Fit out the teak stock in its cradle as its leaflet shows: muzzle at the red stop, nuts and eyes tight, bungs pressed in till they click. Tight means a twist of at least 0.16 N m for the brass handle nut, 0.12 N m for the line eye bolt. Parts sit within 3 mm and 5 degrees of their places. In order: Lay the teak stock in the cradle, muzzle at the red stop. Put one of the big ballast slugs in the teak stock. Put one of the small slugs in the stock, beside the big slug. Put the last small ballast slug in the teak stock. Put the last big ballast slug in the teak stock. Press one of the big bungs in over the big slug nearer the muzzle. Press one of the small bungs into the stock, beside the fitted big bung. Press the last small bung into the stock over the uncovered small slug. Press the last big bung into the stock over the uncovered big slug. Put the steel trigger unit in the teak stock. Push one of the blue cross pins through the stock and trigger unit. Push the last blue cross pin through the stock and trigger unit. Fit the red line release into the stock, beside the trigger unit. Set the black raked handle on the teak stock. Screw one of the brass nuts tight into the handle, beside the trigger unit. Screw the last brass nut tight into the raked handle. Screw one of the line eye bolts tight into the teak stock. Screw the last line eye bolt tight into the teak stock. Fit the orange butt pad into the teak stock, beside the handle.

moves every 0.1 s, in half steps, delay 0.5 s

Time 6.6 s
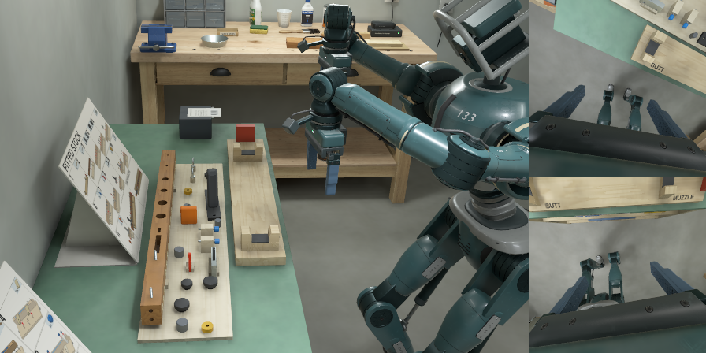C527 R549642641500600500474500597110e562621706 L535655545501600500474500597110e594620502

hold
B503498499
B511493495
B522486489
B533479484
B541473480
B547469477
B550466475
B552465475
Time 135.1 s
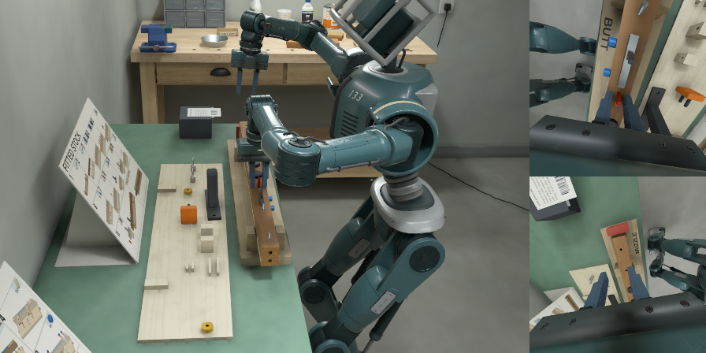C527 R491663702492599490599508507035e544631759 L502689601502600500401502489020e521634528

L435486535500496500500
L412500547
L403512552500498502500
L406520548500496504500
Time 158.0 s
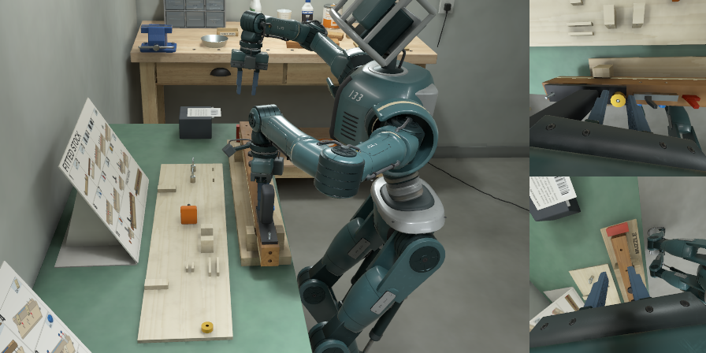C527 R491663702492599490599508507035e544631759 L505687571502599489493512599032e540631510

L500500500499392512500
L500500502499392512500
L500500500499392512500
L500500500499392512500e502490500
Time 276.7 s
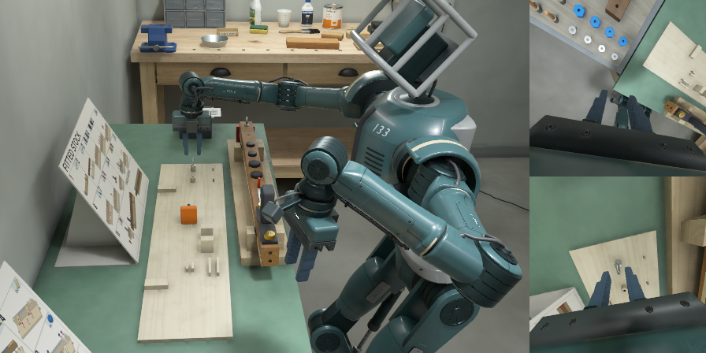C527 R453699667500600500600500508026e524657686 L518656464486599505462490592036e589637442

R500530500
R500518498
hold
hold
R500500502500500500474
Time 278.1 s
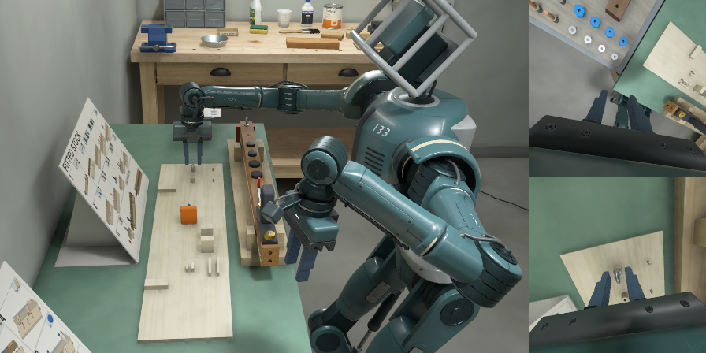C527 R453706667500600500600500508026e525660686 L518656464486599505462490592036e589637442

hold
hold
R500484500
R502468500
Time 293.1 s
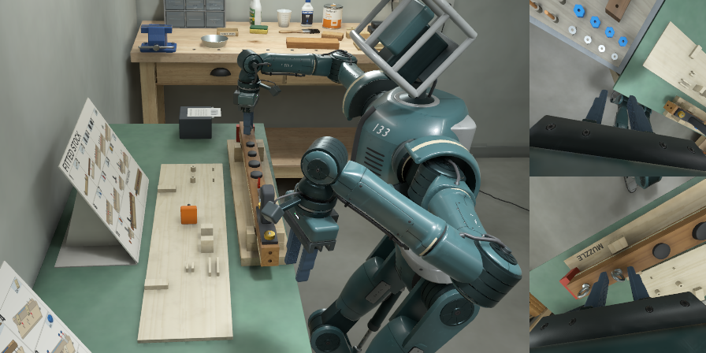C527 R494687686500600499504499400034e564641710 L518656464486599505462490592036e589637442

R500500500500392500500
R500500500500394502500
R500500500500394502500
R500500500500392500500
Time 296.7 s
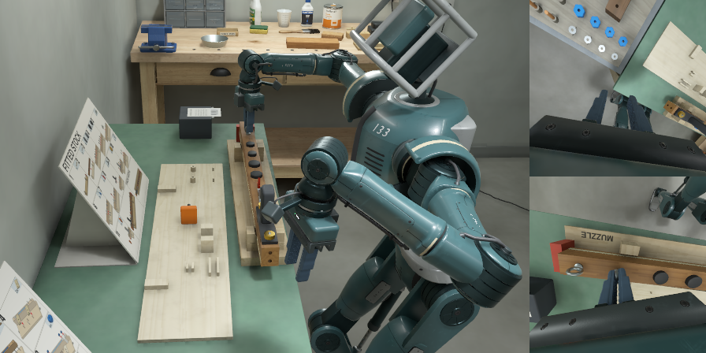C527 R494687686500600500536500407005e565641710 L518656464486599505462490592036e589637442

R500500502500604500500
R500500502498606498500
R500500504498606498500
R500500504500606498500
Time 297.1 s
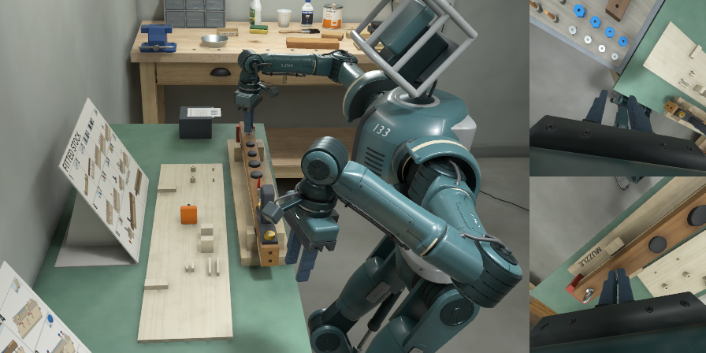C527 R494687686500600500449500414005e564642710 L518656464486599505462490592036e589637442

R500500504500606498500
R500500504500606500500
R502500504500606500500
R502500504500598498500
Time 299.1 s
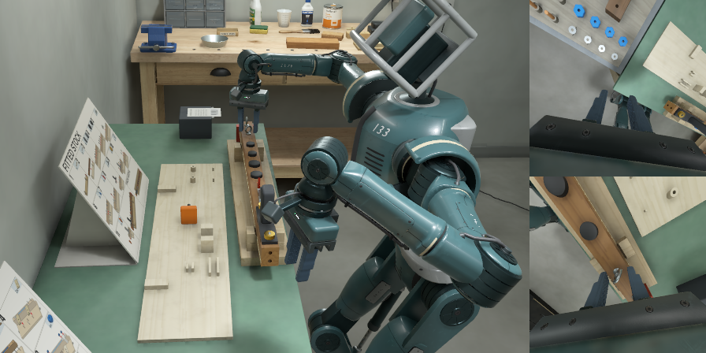C527 R494687686500600500401500512034e564642710 L518656464486599505462490592036e589637442

R500500500500392502500
R500500500502392502500
R500500500502392500500
R500500500500392500500
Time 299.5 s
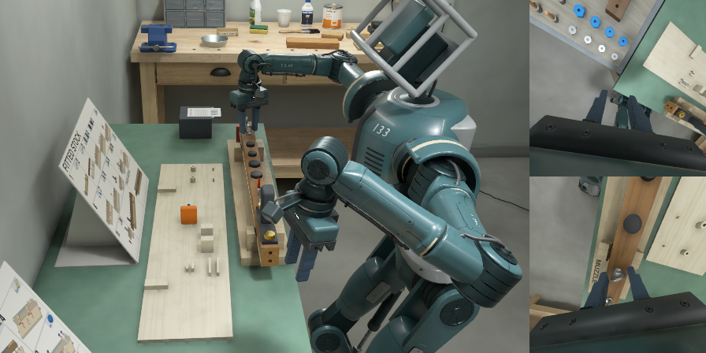C527 R494687686500600499430500429034e564642710 L518656464486599505462490592036e589637442

R500500500500392500500
R500500500500392502500
R500500500500392502500
R500500500500394500500
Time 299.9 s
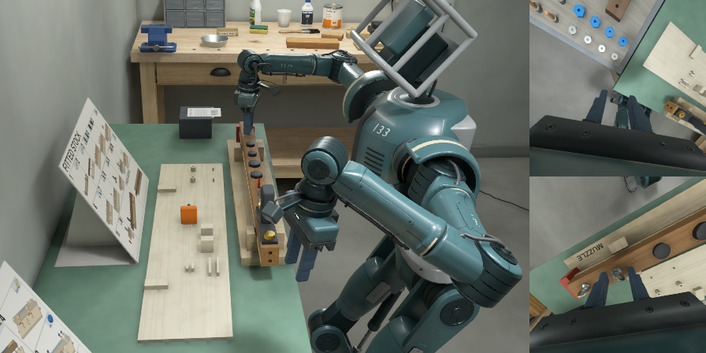C527 R494687686500600500504500400034e564642710 L518656464486599505462490592036e589637442

R500500500500394500500
R500500500500392500500
R500500500500392502500
R500500500500392502500
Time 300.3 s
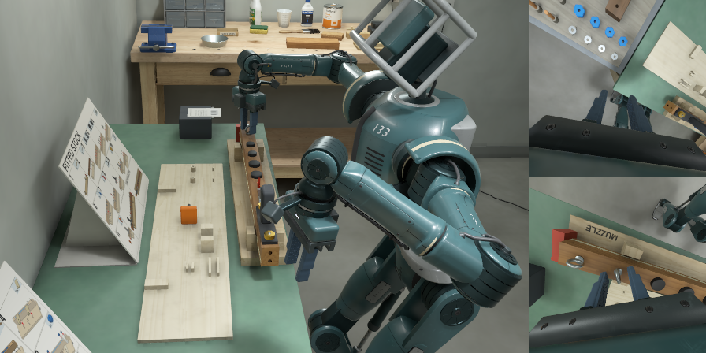C527 R494687686500600500576500435034e564642710 L518656464486599505462490592036e589637442

R500500500500392500500
R500500500500392500500
R500500500502392502500
R500500500502394502500
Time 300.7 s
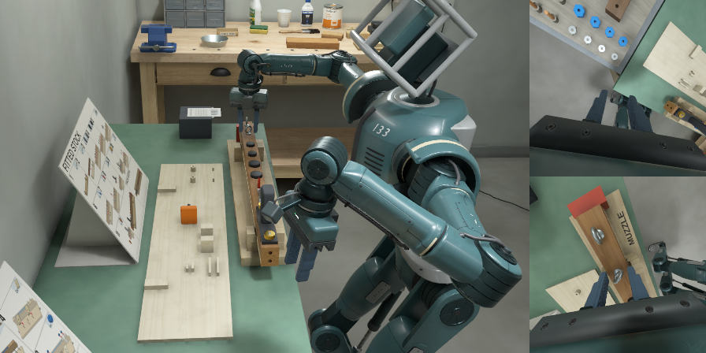C527 R494687686500600500599500511034e564642710 L518656464486599505462490592036e589637442

R500500500500394500500
R500500500500400500495
R500500500500440500500
R500500500500486500495
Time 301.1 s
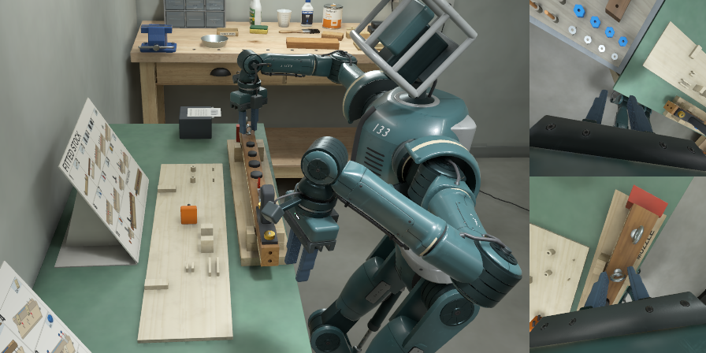C527 R494687686500600499560501580034e564642710 L518656464486599505462490592036e589637442

R500500500500506500495
R500500500500512500495
R500500500500520500495
R500500500500532500495
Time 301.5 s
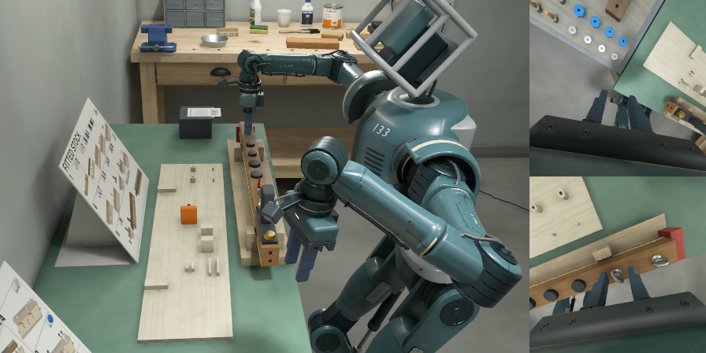C527 R494687686500600499496501600031e564642710 L518656464486599505462490592036e589637442

R500500500500562500495
R500500502500592498495
R500500502500604498495
R500500500500604500496
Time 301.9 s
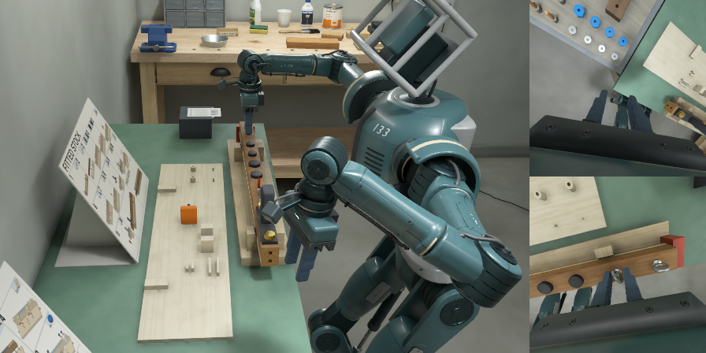C527 R494687686500600499494501600019e564642710 L518656464486599505462490592036e589637442

R502500500500604500500
R502500500500606500497
R500500500500606498500
R500500500498606500500
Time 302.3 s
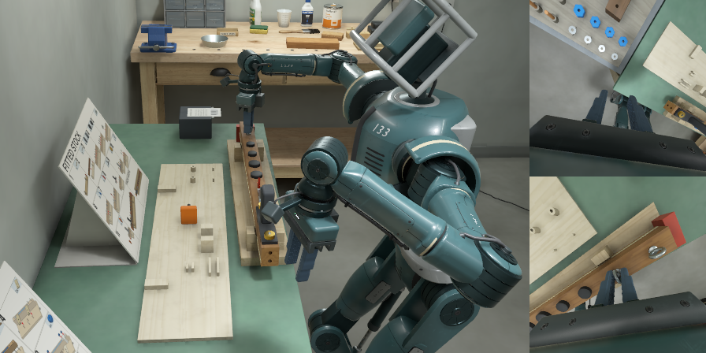C527 R494687686500600500546500589010e564642710 L518656464486599505462490592036e589637442

R500500500500606500500
R500500500500606500500
R500500500498606500504
R498500500500606500500
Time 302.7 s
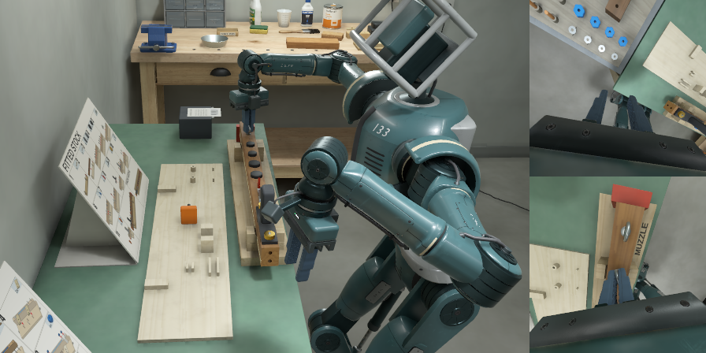C527 R494687686500600500592500539005e564642710 L518656464486599505462490592036e589637442

R498500500500604500500
R498500500500604500500
R498500500500606500500
R498500500498606500500
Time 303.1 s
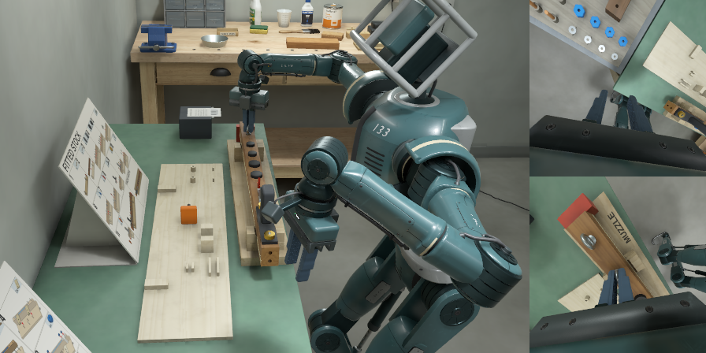C527 R494687686500600500587500451005e564641710 L518656464486599505462490592036e589637442

R498500502498606500500
R498500502500606498500
R498500502500606498500
R498500502500606500500
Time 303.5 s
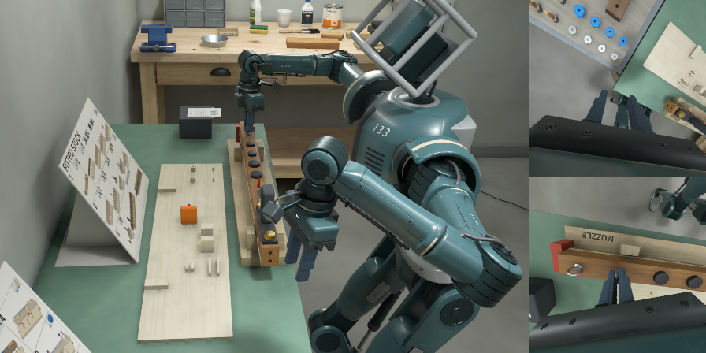C527 R494687686500600500527500404005e564642710 L518656464486599505462490592036e589637442

R500500502500606500500
R500500502500606500500
R500500502500606500500
R500500504500606498500
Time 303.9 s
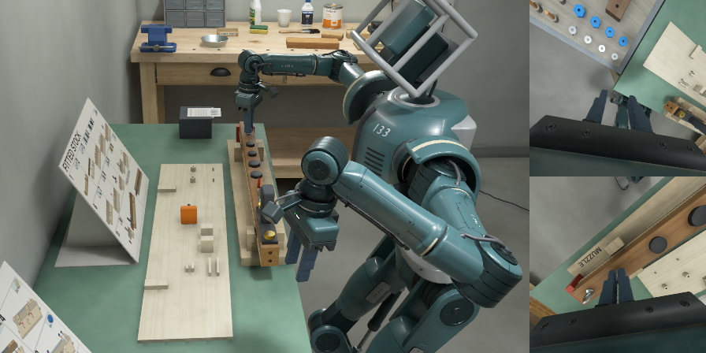C527 R494687686500600500449500414005e564642710 L519656464486599505462490592036e589637442

R500500504498606498500
R500500504500606500500
R502500502500606500500
R502500502500598498500
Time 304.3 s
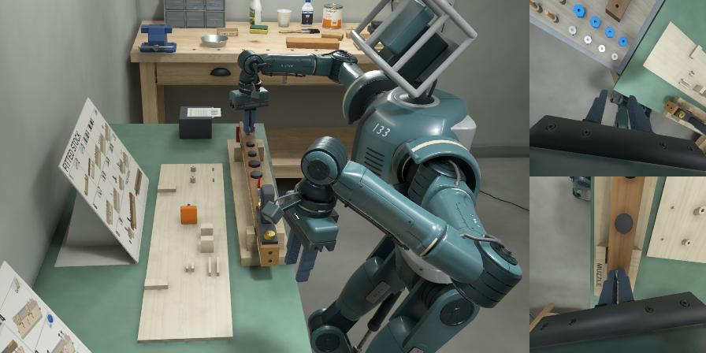C527 R494687685500600500403500477005e564642710 L518656464486599505462490592036e589637442

R502500502500560498500
R502500502500522500500
hold
hold
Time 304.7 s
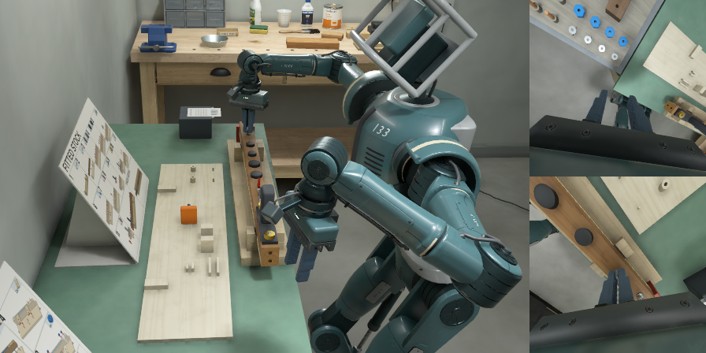C527 R494687686500600500411500545005e564642710 L518656464486599505462490592036e589637442

R500500502500490500529
R500500502500476500500
R502500502500444500500
R500500500500412500500
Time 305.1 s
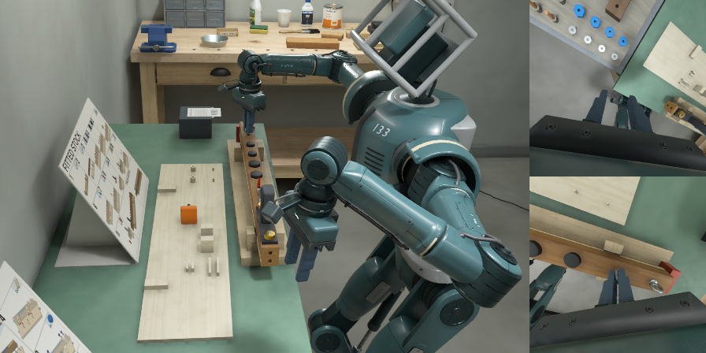C527 R494687686499600500441500581005e564642710 L518656464486599505462490592036e589637442

R500500500500396500500
R500500500502394500500
R500500500502394502500
R500500500500394502500
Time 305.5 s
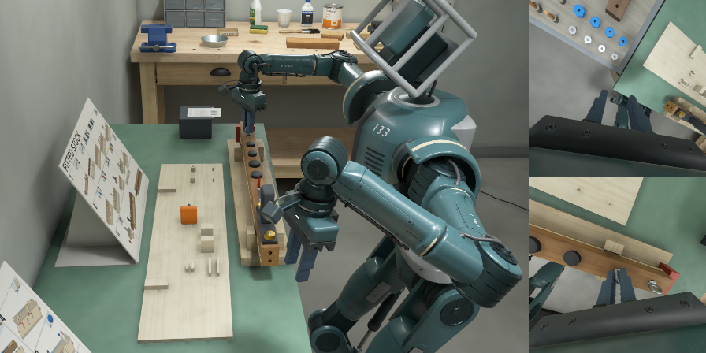C527 R494687686500600499431500572018e565642710 L518656464486599505462490592036e589637442

R500500500500394500500
R500500500500396500500
R500500500500396502500
R500500500500394502500
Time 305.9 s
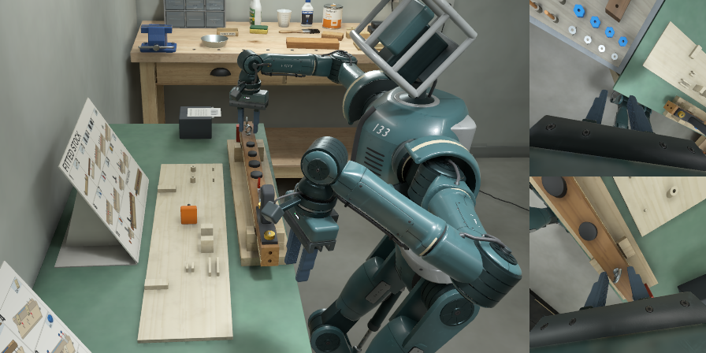C527 R494687686500600500400500504034e564642710 L518656464486599505462490592036e589637442

R500500500500394500500
R500500500500394500500
R500500500500394502500
R500500500500402502495
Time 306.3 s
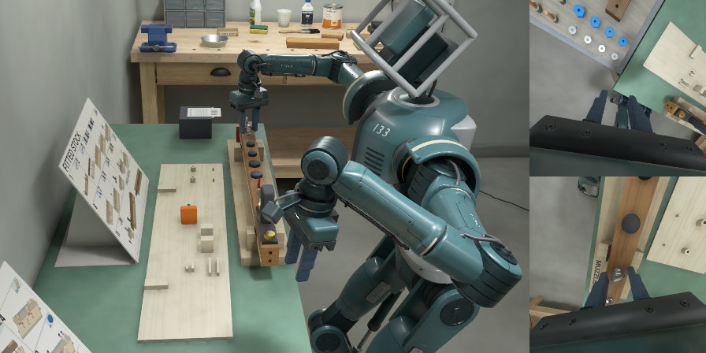C527 R494687686500600500428500431034e564642710 L518656464486599505462490592036e589637442

R500500500502444500500
R500500500500486500500
R500500500500506500495
R500500500500512500500
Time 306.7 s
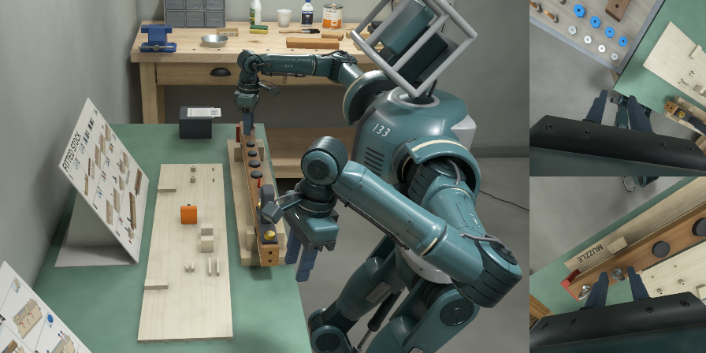C527 R494687686500600499490499401034e564642710 L518656464486599505462490592036e589637442

R500500500500520500495
R500500500500532500500
R500502500500556500495
R500502500500580500500
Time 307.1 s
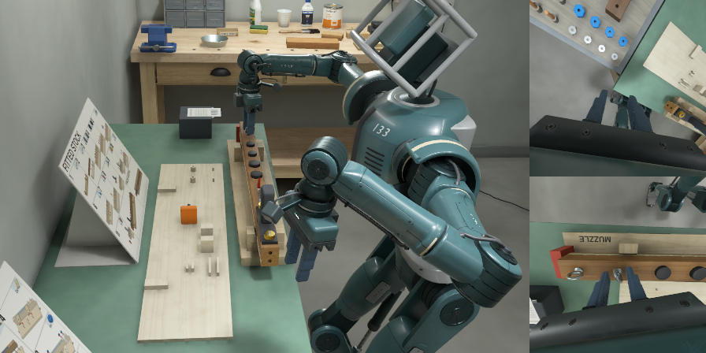C527 R494687686500600500534500406029e564642710 L518656464486599505462490592036e589637442

R500500502500590498495
R500500500500592498500
R500500500500594500497
R500500500500594500500
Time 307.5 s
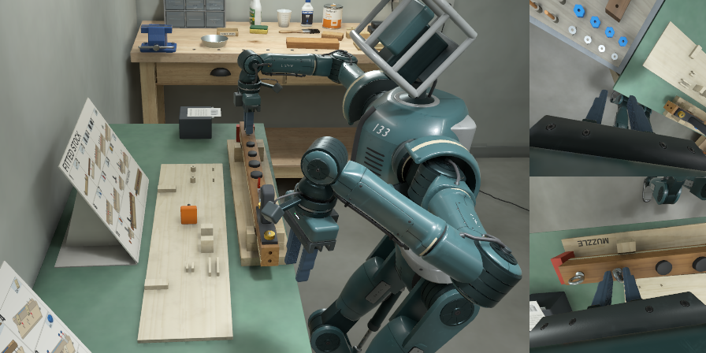C527 R494687686500600500513500401016e564642710 L518656464486599505462490592036e589637442

R500500500500592500497
R500500500500590500500
R500500500498578500500
R500500500498566500504
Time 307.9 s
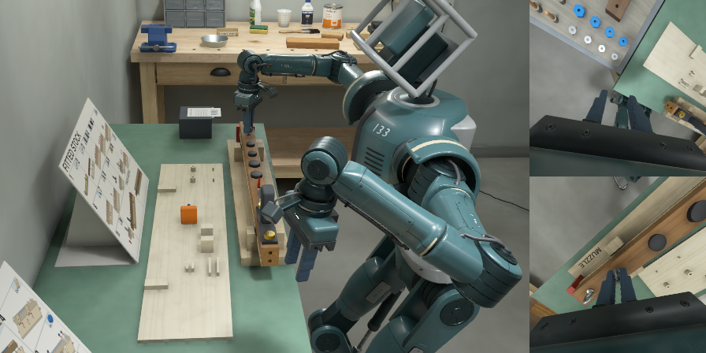C527 R494687686500600500448500415006e564642710 L518656464486599505462490592036e589637442

R500500500500554498500
R500500500500542498500
R500500500498526500500
R500500500498512502504
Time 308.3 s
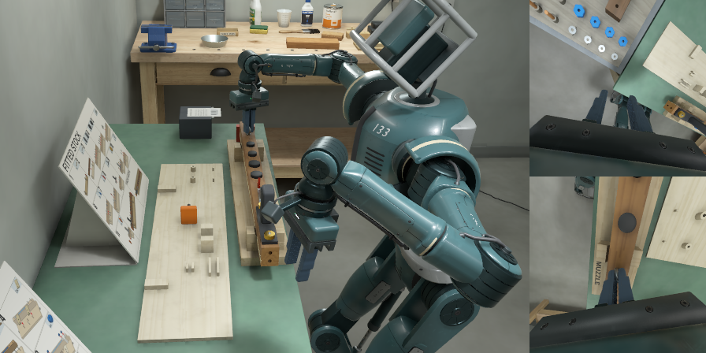C527 R494687686500600500408500460005e564642710 L518656464486599505462490592036e589637442

R500500500500504500504
hold
hold
R500500500500502500515
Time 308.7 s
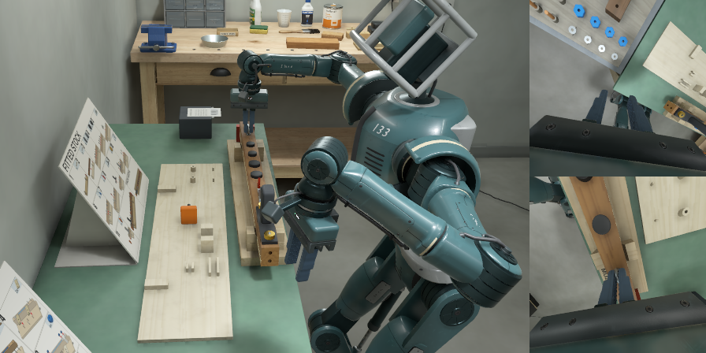C527 R494687686500600500400500501007e564642710 L518656464486599505462490592036e589637442

R500500500500502500513
hold
hold
hold
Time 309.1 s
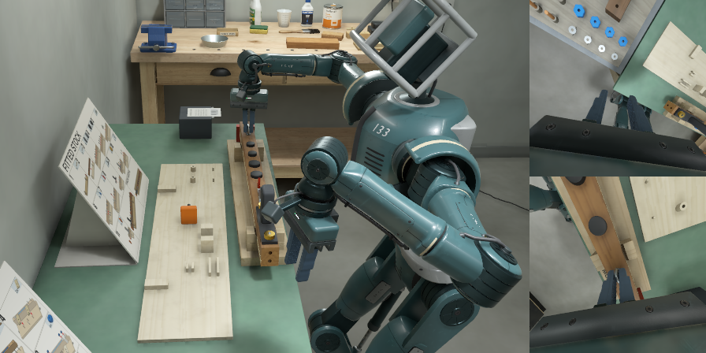C527 R494687686500600500400500503007e564642710 L518656464486599505462490592036e589637442

hold
R500476500
R498456498500496500540
R492462481500482500540
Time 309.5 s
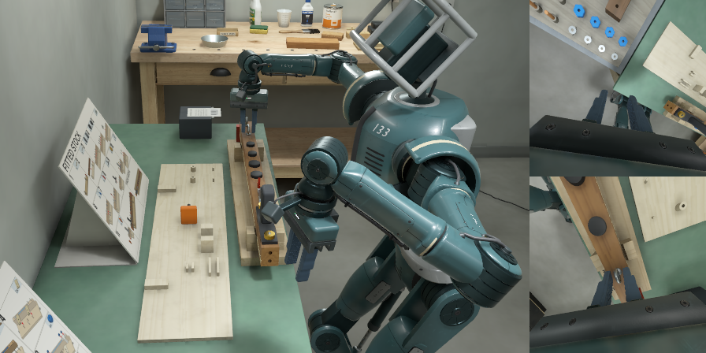C527 R494687686500600500400500504020e564642710 L518656464486599505462490592036e589637442

R486480464500466500540
R479494450500450500533e452538483
R478502439500440500500e454522483
R477506435500436500500e450510481
R475508433500434500500e452502481
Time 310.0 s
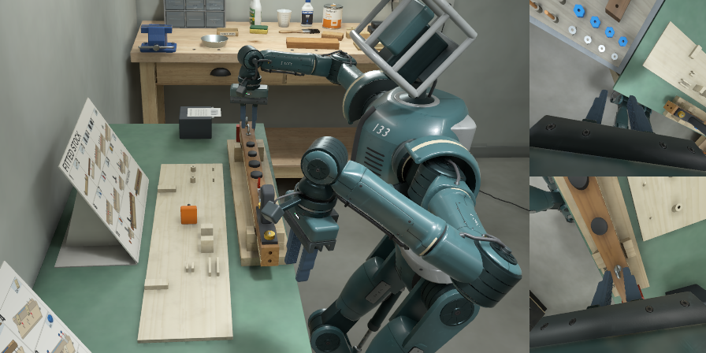C527 R494681685500600500400500501025e561646709 L518656464486599505462490592036e589637442

R475510435500434500500e452496479
R477510435500436500500e456496479
R475512435500436502500e456494477
R475512435500436502500e455500473
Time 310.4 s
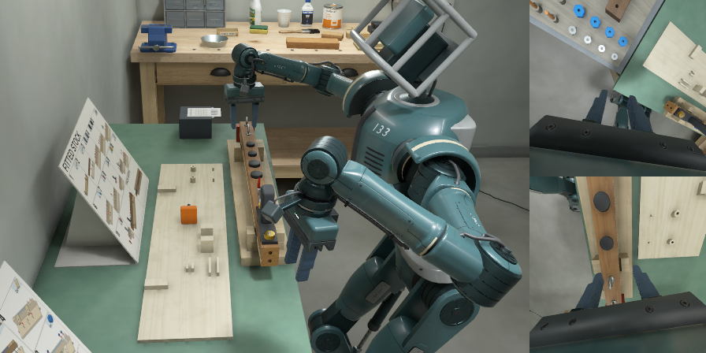C527 R489680674500600499407500463061e550652705 L518656464487599505462490592036e589637442

R477512435500436500500e455500471
R477512435500436500500e455496469
R475512435500436500500e453498465
R475514435498436500500e456498463
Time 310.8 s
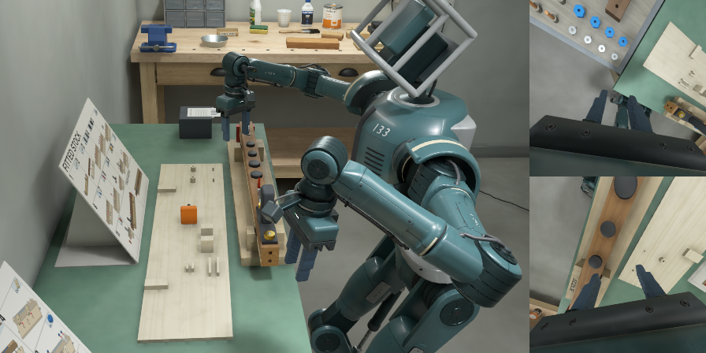C527 R484682661501600500432501427063e542652701 L518656464486599505462490592036e589637442

R475514435498434500500e458492463
R477514435500434502500
R477514435500436502500
R477514435500436500500
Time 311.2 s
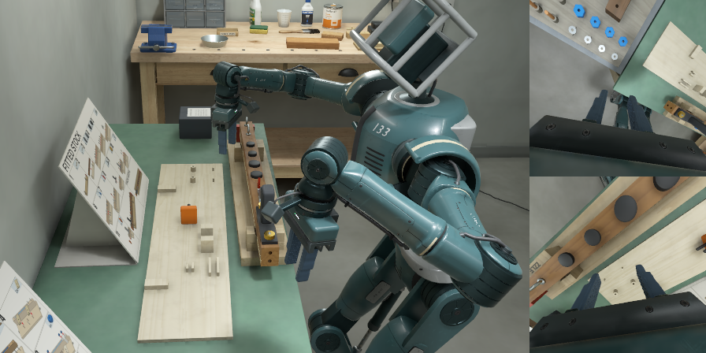C527 R478685645501600501481501402063e529651693 L518656464486599505462490592036e589637442

R474514437500436500500
R474516437500436500500
R477516435498434500500
R477514435498434502500
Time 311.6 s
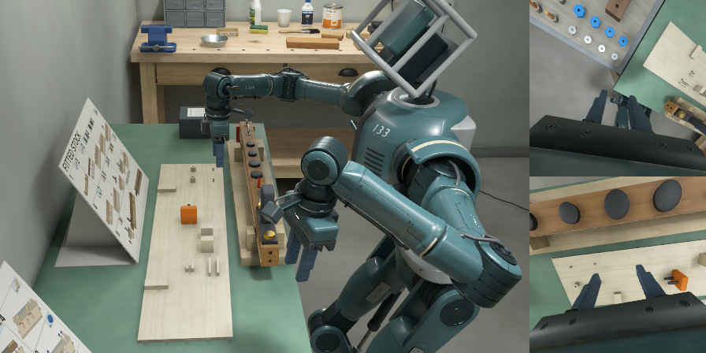C527 R473688631500600501530501405063e520651683 L518656464486599505462490592036e589637442

R475514435500436502500
R475516435500436500500
R477516435500434500500
R476514437500436502500
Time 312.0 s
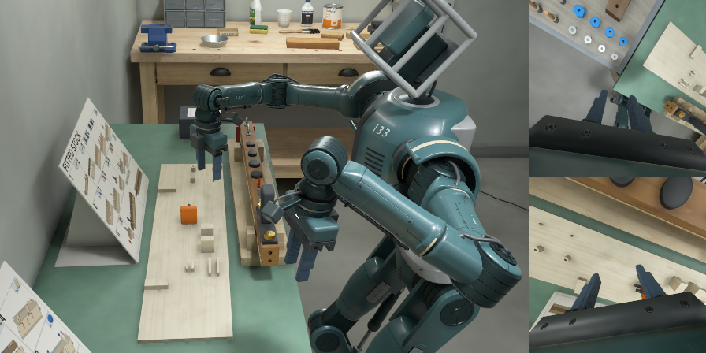C527 R468691618501600501567500426063e513652675 L518656464486599505462490592036e589637442

R479512448500448502500
R486510460500462500500
R492506479500478500500
hold
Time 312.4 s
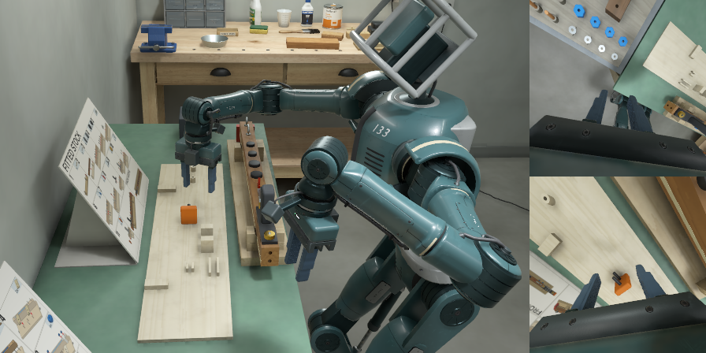C527 R462695602501600501596499473063e506652659 L518656464486599505462490592036e589637442

hold
hold
hold
hold
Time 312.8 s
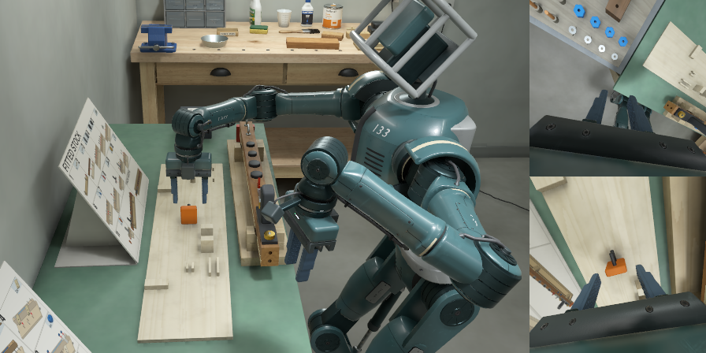C527 R458698592501600501600499509063e503652650 L518656464486599505462490592036e589637442

hold
R500520502498502500500
R500538502
R500538502
R500528502
R500524500
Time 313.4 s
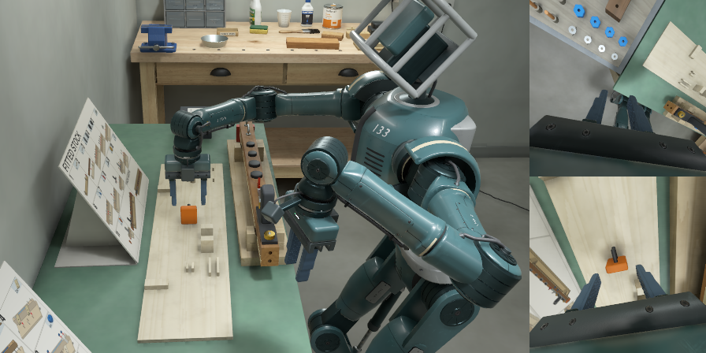C527 R458698592500600501600500510063e503652650 L518656464486599505462490592036e589637442

R500520500
R500512500
hold
hold
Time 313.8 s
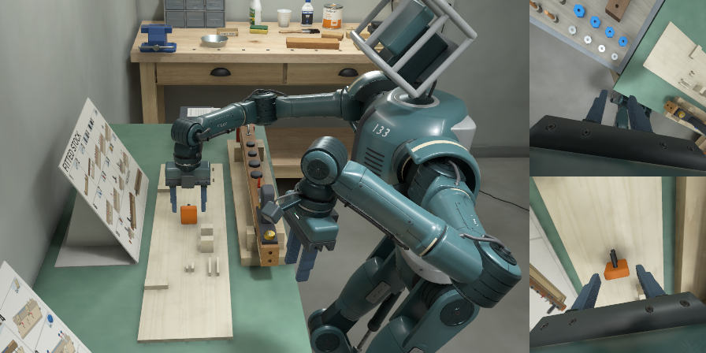C527 R458704592500600500600500509063e504655651 L518656464486599505462490592036e589637442

R500500500500500500460
R500500500500500500460
R500500500500500500460
R500500500500500500460
